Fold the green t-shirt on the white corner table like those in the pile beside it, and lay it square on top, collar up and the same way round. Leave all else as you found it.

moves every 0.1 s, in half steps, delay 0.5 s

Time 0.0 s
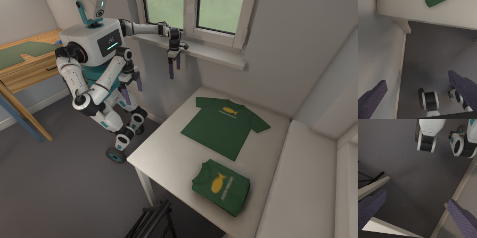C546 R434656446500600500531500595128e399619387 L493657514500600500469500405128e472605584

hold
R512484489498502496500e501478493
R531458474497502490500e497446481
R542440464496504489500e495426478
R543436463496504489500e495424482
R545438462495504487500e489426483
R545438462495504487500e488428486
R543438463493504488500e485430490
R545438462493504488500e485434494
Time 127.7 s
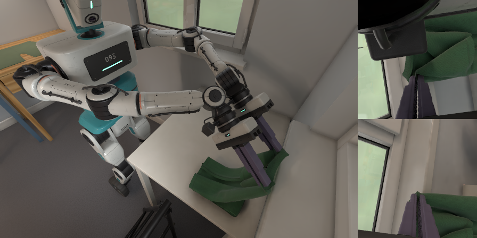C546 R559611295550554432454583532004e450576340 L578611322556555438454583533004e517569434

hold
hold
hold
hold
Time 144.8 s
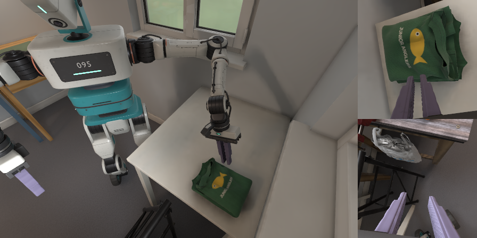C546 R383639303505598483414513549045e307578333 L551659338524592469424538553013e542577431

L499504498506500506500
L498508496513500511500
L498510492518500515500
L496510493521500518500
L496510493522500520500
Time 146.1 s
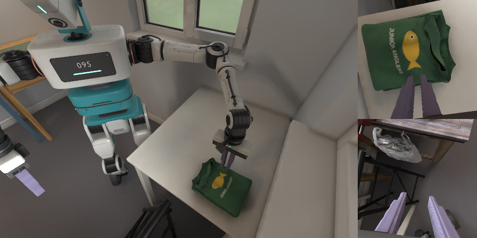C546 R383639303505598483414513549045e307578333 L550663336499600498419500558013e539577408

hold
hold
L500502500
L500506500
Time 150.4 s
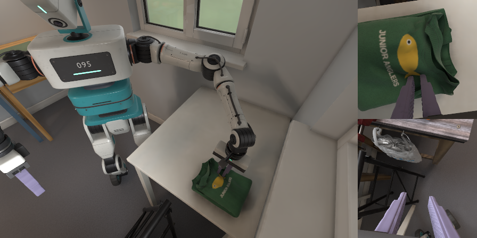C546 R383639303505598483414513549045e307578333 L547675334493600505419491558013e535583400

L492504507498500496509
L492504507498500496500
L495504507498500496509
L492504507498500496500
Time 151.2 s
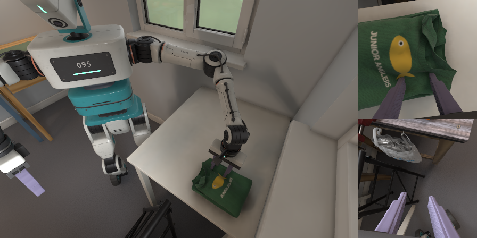C546 R383639303505598483414513549045e307578333 L544675337497600503419496558058e537581405

L492504507498500496508
L492504507498500496500
L492504507498500496508
L490504508
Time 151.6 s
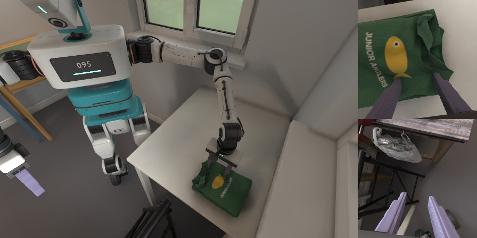C546 R383639303505598483414513549045e307578333 L543675338500600501418499558074e538581407

L492504507500500500509
L492504507500500500500
L492502507500500500508
L492502507
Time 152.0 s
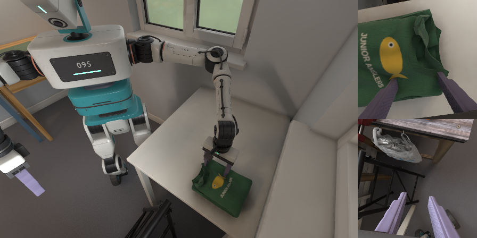C546 R383639303505598483414513549045e307578333 L541675339503600498419503558090e539580410

L494502506501500502504
L492502507
L492502507
hold
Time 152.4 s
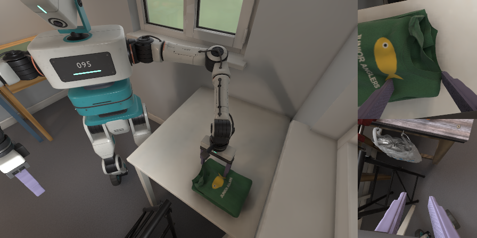C546 R383639303505598483414513549045e307578333 L539676340504600498419505558108e540580411

hold
L498502501
hold
hold
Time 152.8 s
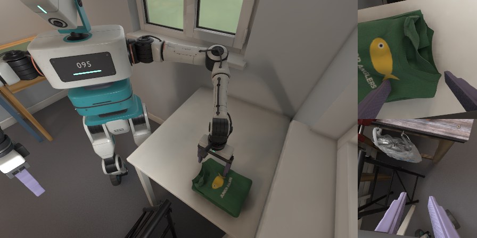C546 R383639303505598483414513549045e307578333 L538676341504600498419504558112e540580413

hold
L497492499
L497482499502500504500
L498468496
L501456493502500504488
L499452485501500506500e497482490
L498454476501500506464
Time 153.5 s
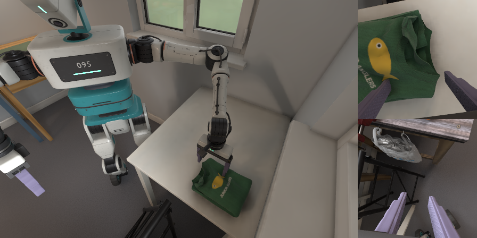C546 R383639303505598483414513549045e307578333 L537675342504600498419504558112e540580413

L498462462498500505500
L498470451495500507460
L498480442496500509464
L498490437499500507460
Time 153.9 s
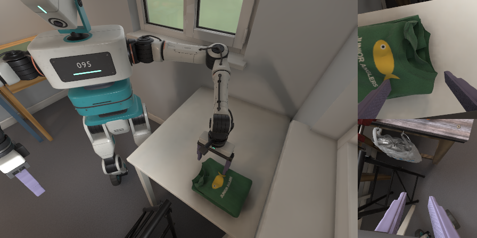C546 R383639303505598483414513549045e307578333 L537668341501600499418501558112e540577413

L498498437498500505474
L500504441498500505486
L502510449498500505500
L500514459498500505500
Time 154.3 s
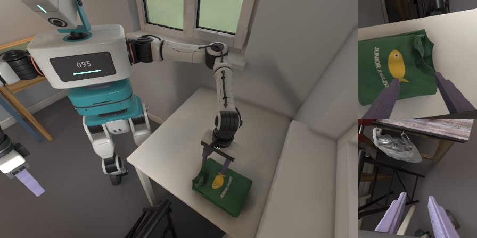C546 R383639303505598483414513549045e307578333 L536660330494600497419497558048e538576405

L498514476
L498514488e492498489
Le497498495
L499502498
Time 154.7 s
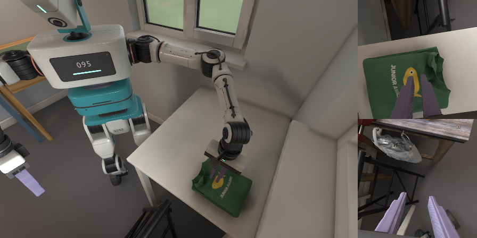C546 R383639303505598483414513549045e307578333 L536660318490599497419493558013e531579392

L500500500
hold
hold
L499504498
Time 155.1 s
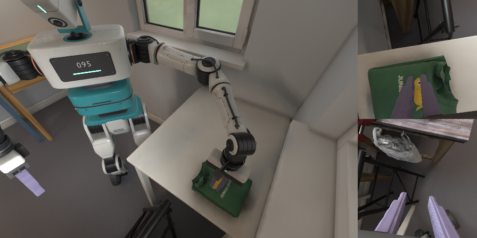C546 R383639303505598483414513549045e307578333 L536663313488599497419492558013e528580388

L497510499
L496512497501500497500
L496510497
L497510499
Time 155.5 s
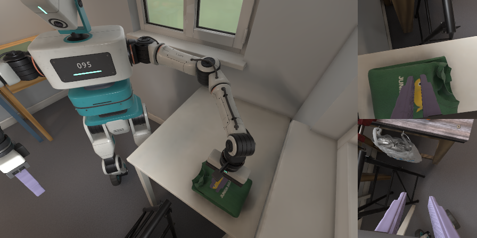C546 R383639303505598483414513549045e307578333 L535663313488599496419492558013e528580388

L497512499
L496512500
L496510500
L497510499
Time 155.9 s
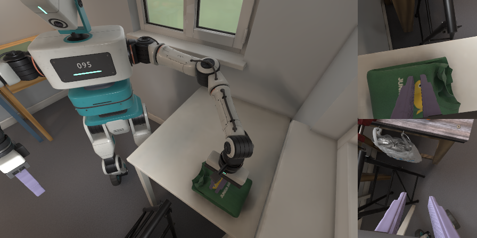C546 R383639303505598483414513549045e307578333 L535665313489599497419493558013e528581387

L499510498
L499512498
L497512499
L497510499
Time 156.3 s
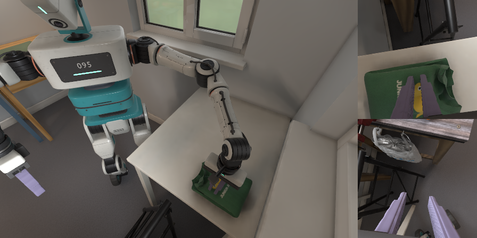C546 R383639303505598483414513549045e307578333 L534668313489599497419493558013e528582387

L500510500
L500512500
L500512500
L500510500
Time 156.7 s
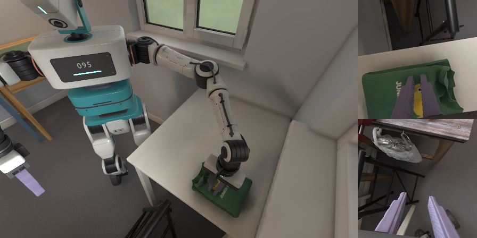C546 R383639303505598483414513549045e307578333 L534670313489599497419493558013e527584386

L500512500
L500512500
L500512500
L500512500
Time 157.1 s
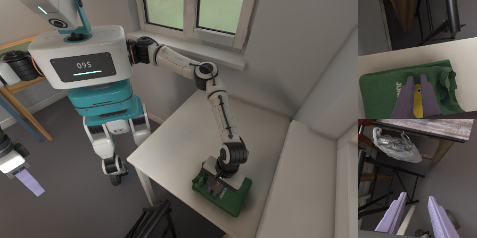C546 R383639303505598483414513549045e307578333 L534673313489599497419493558013e527585386

L500512500
L500512500
L500500500
hold
